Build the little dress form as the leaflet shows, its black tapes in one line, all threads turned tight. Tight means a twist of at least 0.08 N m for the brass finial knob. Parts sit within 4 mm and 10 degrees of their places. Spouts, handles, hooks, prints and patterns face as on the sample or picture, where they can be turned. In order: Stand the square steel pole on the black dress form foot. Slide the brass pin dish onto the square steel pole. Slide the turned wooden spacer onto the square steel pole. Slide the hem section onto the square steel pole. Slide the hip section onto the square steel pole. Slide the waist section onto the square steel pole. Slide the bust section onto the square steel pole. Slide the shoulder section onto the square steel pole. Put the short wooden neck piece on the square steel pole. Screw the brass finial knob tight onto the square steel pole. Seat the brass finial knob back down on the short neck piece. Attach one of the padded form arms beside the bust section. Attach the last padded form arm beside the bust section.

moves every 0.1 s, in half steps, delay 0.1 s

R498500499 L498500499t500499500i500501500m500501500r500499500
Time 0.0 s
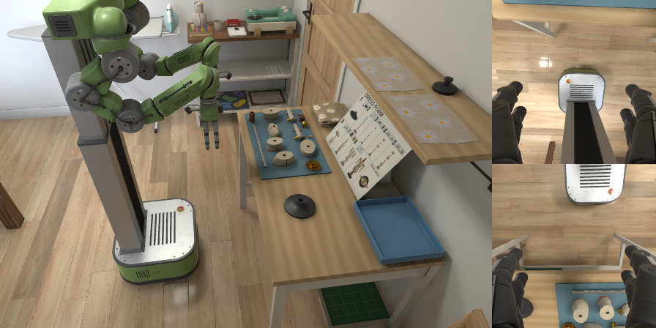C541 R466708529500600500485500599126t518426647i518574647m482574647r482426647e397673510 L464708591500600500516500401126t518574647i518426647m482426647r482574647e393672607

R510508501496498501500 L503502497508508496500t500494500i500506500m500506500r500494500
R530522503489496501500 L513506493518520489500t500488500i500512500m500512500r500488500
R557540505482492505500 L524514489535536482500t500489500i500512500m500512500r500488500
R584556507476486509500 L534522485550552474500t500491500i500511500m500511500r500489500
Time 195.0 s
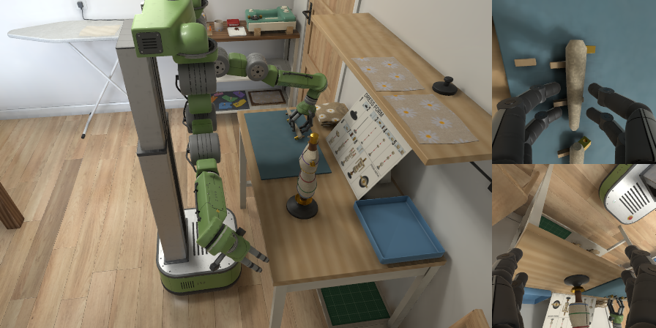C541 R501731408530586542425494566126t518426647i518574647m482574647r482426647e469667457 L567753603471595492405470490034t518525647i518475647m482476646r482525647e512669600

Lt500497500i500503500m500502501r500497500
Lt500494500i500505500m500504501r500495500
Li500505500r500495500
Lt500494500i500505500m500505500r500495500
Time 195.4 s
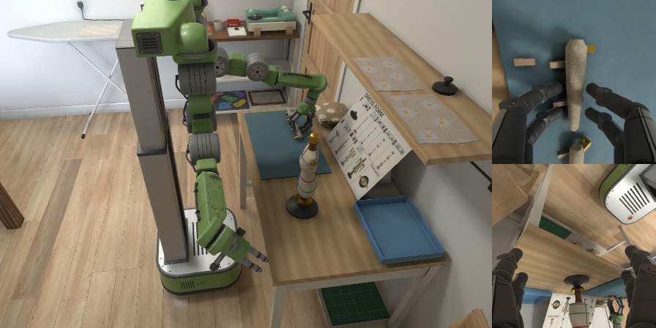C541 R501731408530586542425494566126t518426647i518574647m482574647r482426647e469668457 L567753604471595492405470489027t518521647i518478647m482478647r482522647e512669600

Lt500494500i500505500m500506500r500495500
Lt500494500i500505500m500506500r500495500
Lt500494500i500505500m500506500r500495500
Lt500500499i500500499m500506500r500495500
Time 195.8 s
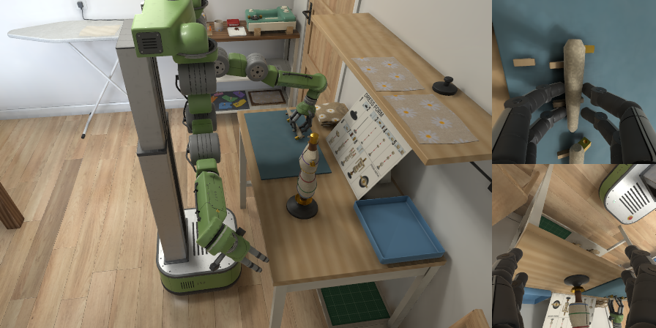C541 R501731408530586542425494566126t518426647i518574647m482574647r482426647e469668457 L567753603471595492405470489018t518516647i518482647m482483647r482517647e512669600

Li500500499m500501499r500495500
Lt500495498i500505498m500504498r500497499
Lt500490497i500512497m500510496r500491496
Lt500486496i500517494m500516494r500485493
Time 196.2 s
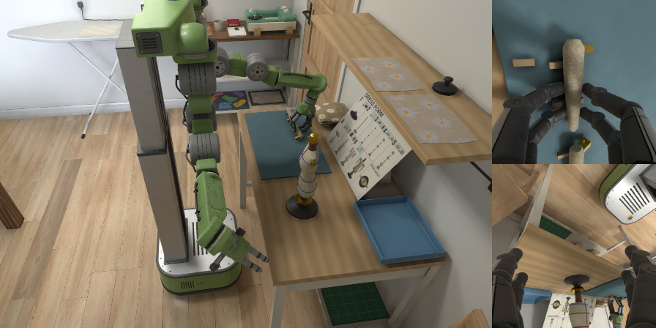C541 R501731408530586542425494566126t518426647i518574647m482574647r482426647e469668457 L567753603471595492405470490017t518516647i518482646m482484647r482515647e512669600

L498496499t500486495i500519493m500519493r500483493
L498488499i500519493m500518493r500484493
L498474499t500489495i500517494m500515494r500487494
L497456501t500490496i500514495m500512495r500489495
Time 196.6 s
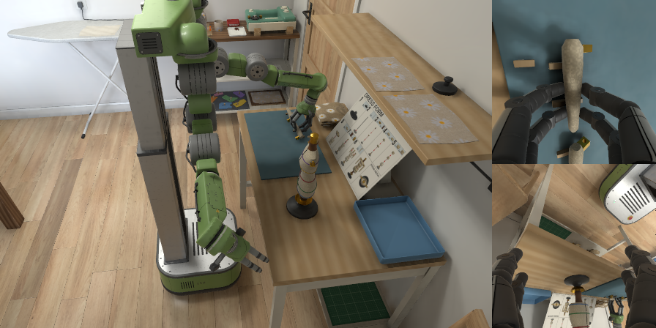C541 R501731408530586542425494566126t518426647i518574647m482574647r482426647e469668457 L567752603471595492405470490015t519514647i518482647m482485646r482514646e512669600

L497444503
L497440503i500515495m500513495r500488495
L497444501t500488496i500517494m500515495r500486495
L497464501t500487495i500518493m500516494r500485494
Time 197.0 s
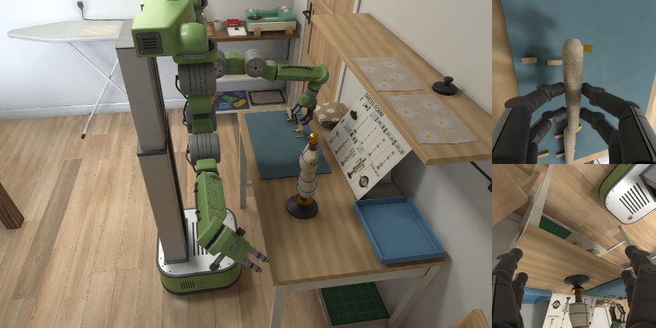C541 R501731408530586542425494566126t518426647i518574647m482574647r482426647e469667457 L567740603471595492405471490016t519514647i518482647m482485646r482514646e510665600

L497486501t500488496i500517494m500515495r500486495
Lt500490496i500514495m500512495r500489495
hold
L496500499498500499500
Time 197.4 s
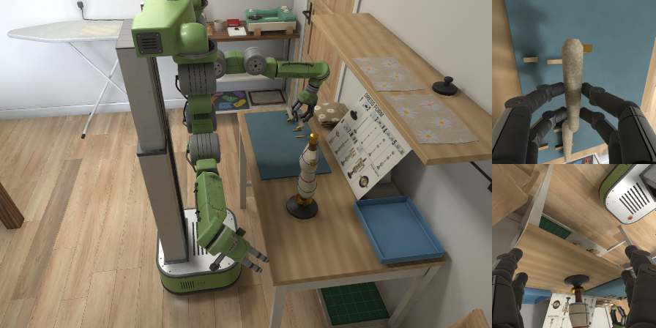C541 R501731408530586542425494566126t518426647i518574647m482574647r482426647e469668457 L567737603471595492405470490016t519514647i518482647m482485647r482514646e510662600

L498498480491496495500
L499496458483492488500
L499494430471488478500
L497492409461484471500
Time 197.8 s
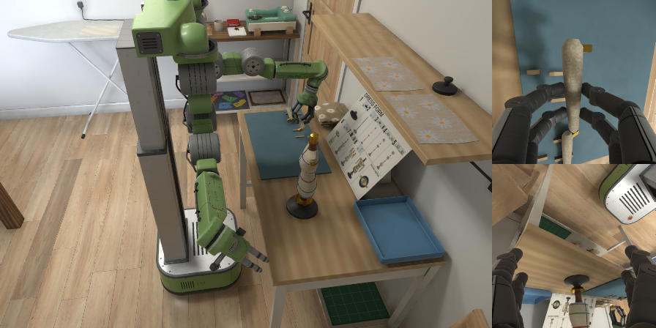C541 R501731408530586542425494566126t518426647i518574647m482574647r482426647e469667457 L567737597477596483404475488016t519514647i518482647m482485646r482514646e507663600

L494484391454480467500t500488496i500517494m500514495r500486495
L491476382450478465500t500487495i500519493m500516494r500485494
L486468378448478465500i500519492m500517493r500484493
L483460381448478467500t500487494
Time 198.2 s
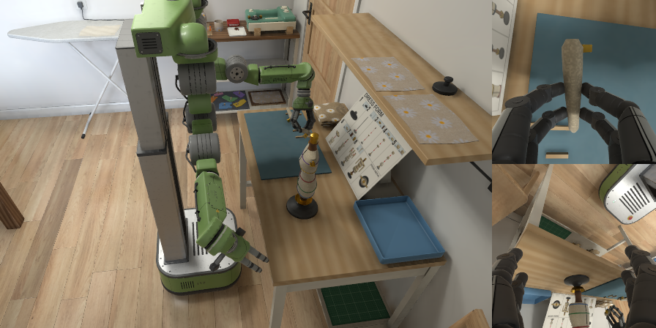C541 R501731408530586542425494566126t518426647i518574647m482574647r482426647e469667457 L567733572504587451402493480015t519514647i518482647m482486646r482514646e491670597

L482454383448478467500
L480452383449478469500i500519493
L475450385448478471500
L473446385448478471500
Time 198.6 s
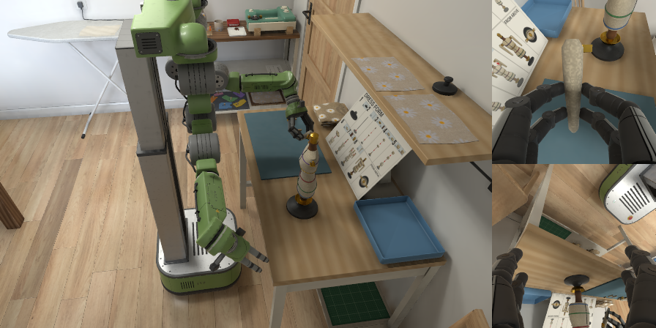C541 R501731408530586542425494566126t518426647i518574647m482574647r482426647e469668457 L564723547531562427407505465015t519514647i518482647m482486646r482514646e470677594

L473444387450478472500
L470442388450478472500
L467442391452478472500
L467444397455480475500
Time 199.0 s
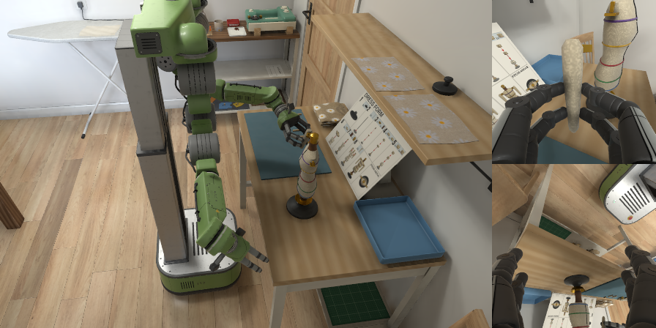C541 R501731408530586542425494566126t518426647i518574647m482574647r482426647e469668457 L559710522552526419415507448015t519514647i518482647m482486646r482514646e454683592

L475454413462484482500
L488464425471488487500
L506482441483492493500
L520492456493496496500t500489496i500516494m500514495r500487495
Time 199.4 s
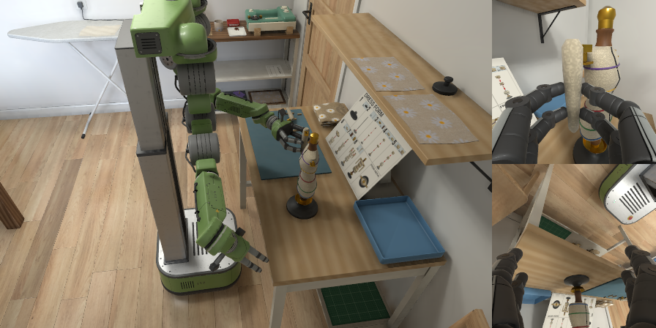C541 R501731408530586542425494566126t518426647i518574647m482574647r482426647e469668457 L556701505562500422422503438015t519514647i518482647m482486646r482514646e450690592

L516498476t500488495i500518493m500516494r500485494
Lt500491497i500514495m500512496r500489496
L497500501i500515495
hold
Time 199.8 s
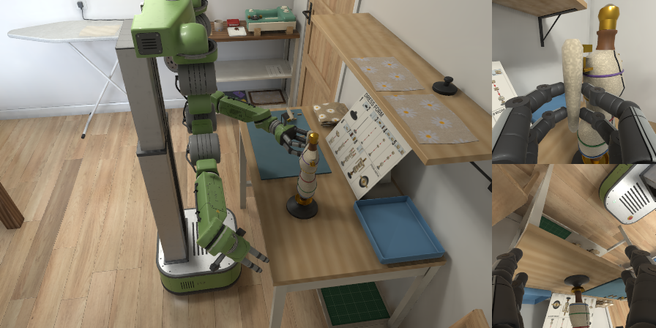C541 R501731408530586542425494566126t518426647i518574647m482574647r482426647e469668457 L559701500563499422423503437016t519514647i518482647m482485647r482514646e454692589

hold
L500500500500498500500
L503502499
L502506501500498500500
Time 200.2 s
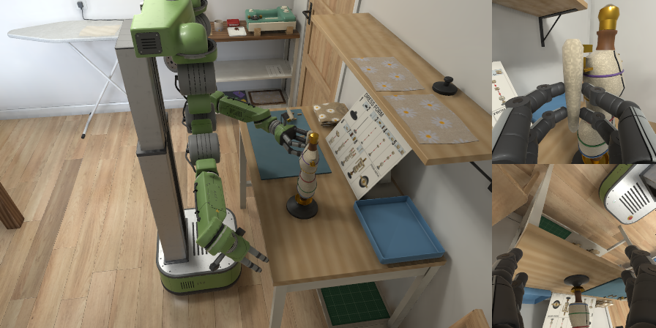C541 R501731408530586542425494566126t518426647i518574647m482574647r482426647e469668457 L559701500564499423423503436016t519515647i518482647m482485647r482514646e454693589

L499510502
L497512501
L497512501
L499514502
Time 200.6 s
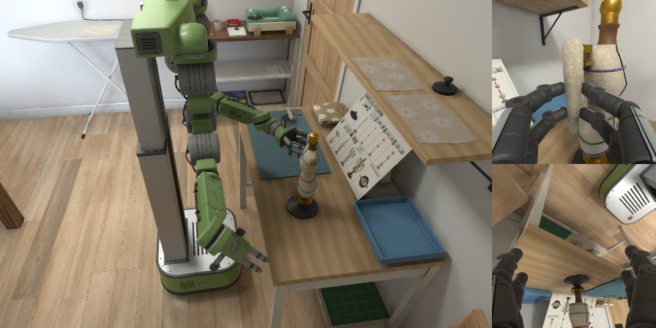C541 R501731408530586542425494566126t518426647i518574647m482574647r482426647e469668457 L559703500564499423423503436016t519515647i518482647m482485647r482514646e454694589

L499512502
L495508503500496500500
L493502502502494501500
L493500502
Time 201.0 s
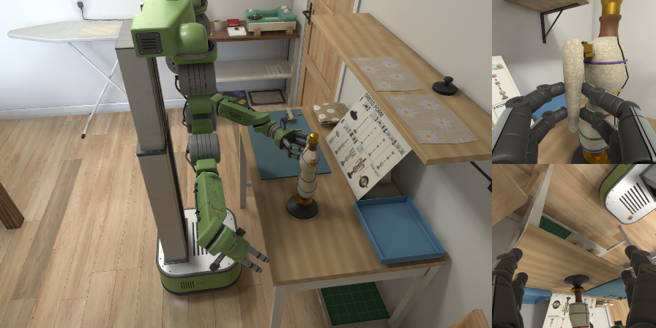C541 R501731408530586542425494566126t518426647i518574647m482574647r482426647e469668457 L559705500565499424424503435016t519515647i518482647m482485647r482514646e454695589

L497498503500498500500
hold
hold
hold
hold
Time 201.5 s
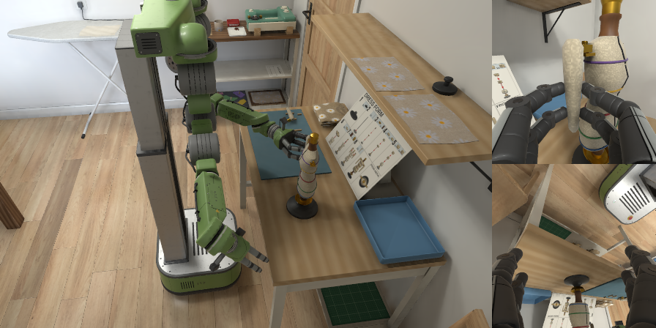C541 R501731408530586542425494566126t518426647i518574647m482574647r482426647e469668457 L559705500567499425425503434016t519515647i518482647m482485647r482514646e453695590

Lt500495498i500507498m500506498r500494498
Lt500499500i500501500m500501500r500499500
Lt500501500i500499500m500499500r500501500
Lt500502500i500499500m500498500r500502500
Lt500502500i500498500m500498500r500502500
Lt500503500i500497500m500497500r500503500
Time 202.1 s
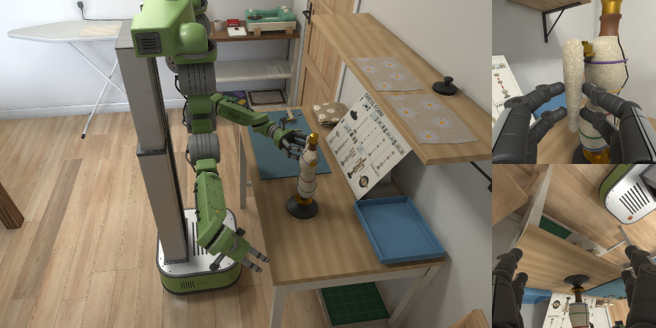C541 R501731408530586542425494566126t518426647i518574647m482574647r482426647e469668457 L559705500567499425425503434020t519517648i518480647m482483647r482516647e453695590

Lt500505500i500496500m500496500r500505500
Lt500504499i500498499r500504500
Lt500502499i500501499
hold
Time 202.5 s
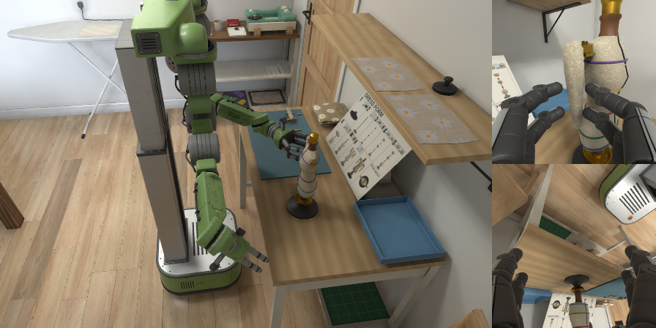C541 R501731408530586542425494566126t518426647i518574647m482574647r482426647e469668457 L559705500567499425425503434027t519521647i518477647m482480647r482520647e453695590

L489498509t500504500i500497500m500496500r500504500
L475498528
L463496545501502498500t500503500
L457492556503508497500
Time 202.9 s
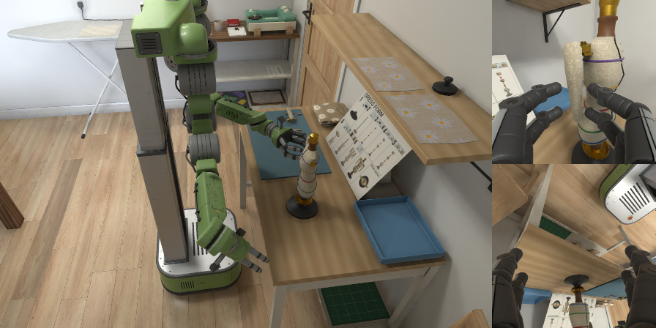C541 R501731408530586542425494566126t518426647i518574647m482574647r482426647e469668457 L555705503566500425425503434032t519525647i518476647m482476647r482524647e451695591

L472478548513520498500
L502460528527534502500
L524450510539544508500
L530446503552544514500e589444469
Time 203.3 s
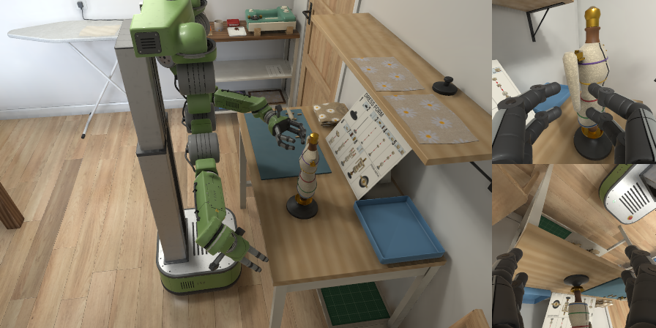C541 R500731408530586542425494566126t518426647i518574647m482574647r482426647e469668457 L552700511552510415415511449034t519525647i518475647m482476647r482525647e446689594

L530444503562538517500e604454468
L527442502567532519500e617450461
L521442498569528522500e624438451
L518442491569524520500
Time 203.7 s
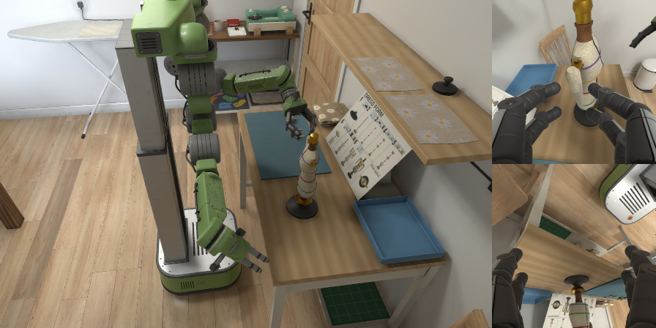C541 R501731408530586542425494566126t518426647i518574647m482574647r482426647e469667457 L557690510526552418403516480034t519525647i518475647m482476647r482525647e467678587

L514450483570522518500
L510458476567518515500
L507466471561516513500
L503478471551512512500e560416422
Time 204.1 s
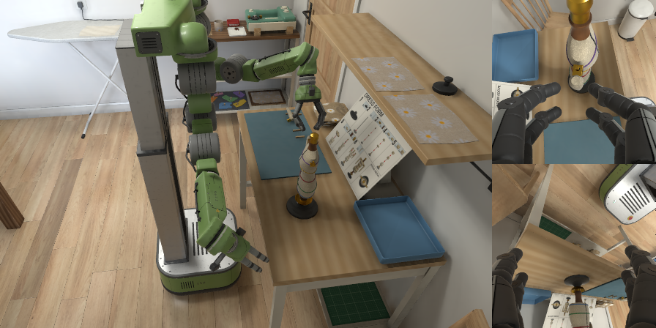C541 R501731408530586542425494566126t518426647i518574647m482574647r482426647e469667457 L560682507507586450400508500034t519525647i518475647m482476647r482525647e490658573

Re501500498 L500486475541510509500e546440433
L498494487524504503500e526470456
L497496497508502500500
L495498503500500500500
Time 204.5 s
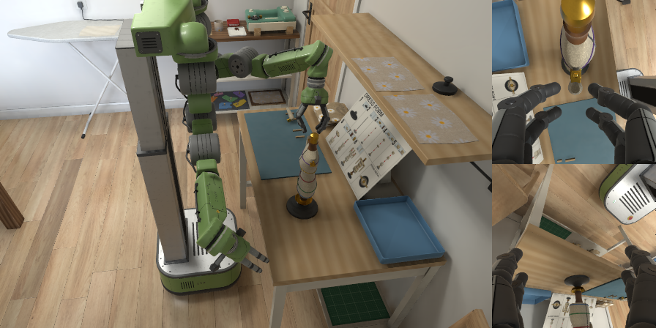C541 R501731408530586542425494566126t518426647i518574647m482574647r482426647e469667457 L561680503499596473400501507034t519525647i518475647m482476647r482525647e499645560

hold
L497504503
L497524501502502501500
L499544504506506502500
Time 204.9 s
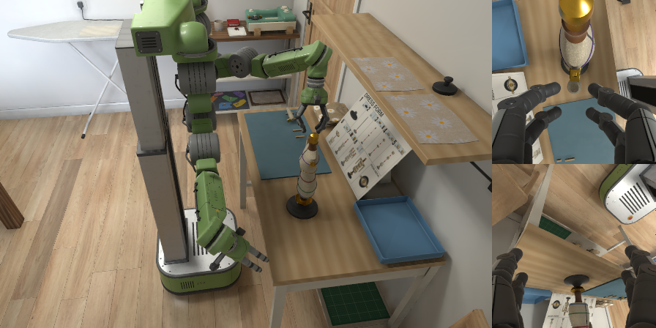C541 R501731408530586542425494566126t518426647i518574647m482574647r482426647e469667457 L560681503499596473400501507034t519525647i518475647m482476647r482525647e499645560

L497550503
L497544503
L497526503
hold
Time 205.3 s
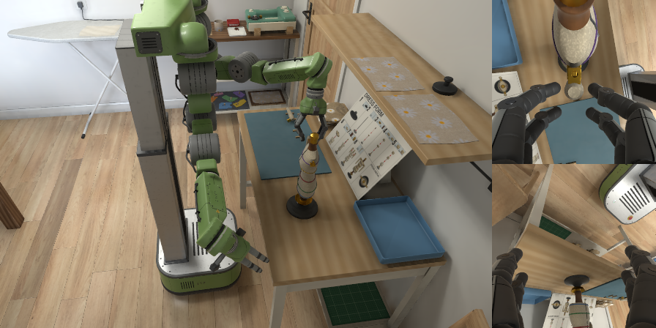C541 R501731408530586542425494566126t518426647i518574647m482574647r482426647e469667457 L560691503498597475400500510034t519525647i518475647m482476647r482525647e499649560

hold
Lt500497500i500503500m500504500r500497500
Lt500495500i500506500m500506500r500494500
Lt500495500m500506500
Lt500495500i500506500m500506500r500494500
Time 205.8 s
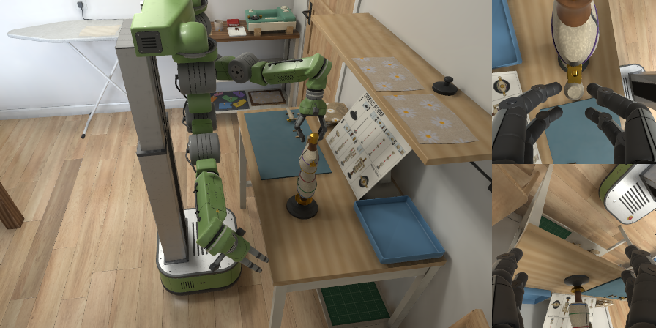C541 R501731408530586542425494566126t518426647i518574647m482574647r482426647e469667457 L560691503498597475400500509029t519523647i518477647m482478647r482522647e499650560

Lt500495500i500506500m500506500r500494500
Lt500495500i500506500m500506500r500494500
Lt500500499i500501500m500506500r500494500
Lt500500499m500506499r500494500
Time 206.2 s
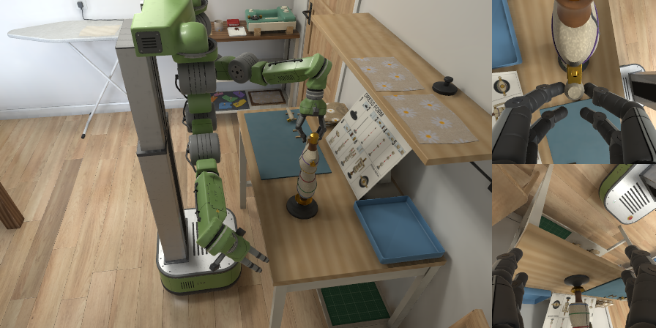C541 R501731408530586542425494566126t518426647i518574647m482574647r482426647e469667457 L560691503498597475400500509020t519518647i518481648m482485647r482515647e499650560

L497500501m500506500r500494500
Li500501499m500506500r500494500
Lm500505500r500494500
Lt500497499i500506498m500503498r500496498
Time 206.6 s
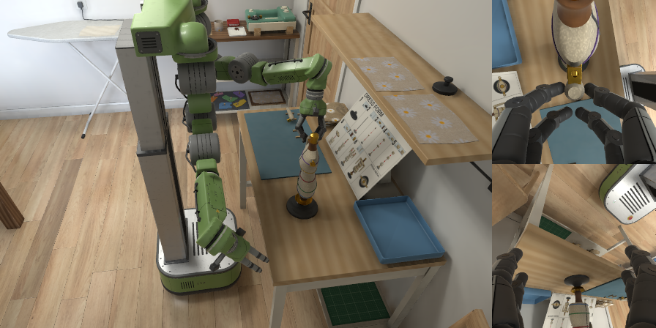C541 R501731408530586542425494566126t518426647i518574647m482574647r482426647e469667457 L560691503498597475400500509022t519519647i518481647m482492647r482509647e499650560

Lt500494498i500511496m500507496r500493496
Lt500492498i500513496m500509495r500491495
L497496501
L497488501
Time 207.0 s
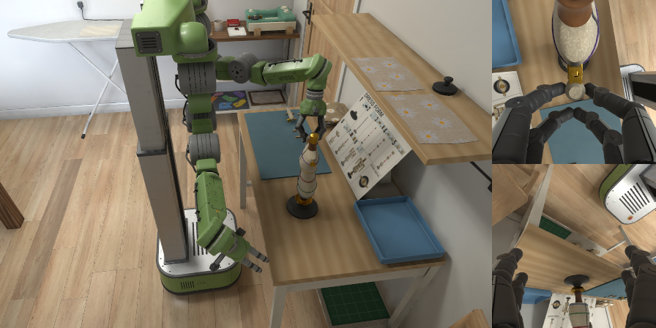C541 R501731408530586542425494566126t518426647i518574647m482574647r482426647e469667457 L560691503498597475400500509019t519519646i518483647m482494646r482506646e499650560

L497480503t500492497
L497474503
L497476503
L497484501
